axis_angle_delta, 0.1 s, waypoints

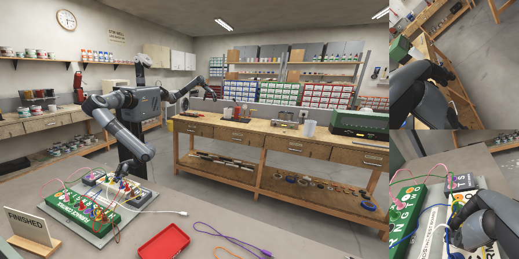R 301 -481 81, -3 -75 -66, -96 20 -18, 0, tips 18 39 124, 24 51 125, 6 45 64, -14 42 56. L 331 636 359, 0 0 -100, -100 0 0, 96, tips 17 13 122, 29 -106 123, 6 -107 125, -18 -107 121. Base. Camera 1031 -993 634, -44 84 -32, 88 47 2

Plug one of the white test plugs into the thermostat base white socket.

right position: 0.1 -0.1 -0.1; rotation: 0.90 0.25 -0.35 0.2; thumb: 0.1 1.6 -0.6; index: -0.1 -1.4 -0.6; middle: 0.0 0.0 0.0; ring: 0.0 0.0 0.0
left position: 0.2 -0.1 0.0; rotation: 0.92 0.37 0.12 0.1
base: 0.0 0.0 0.0
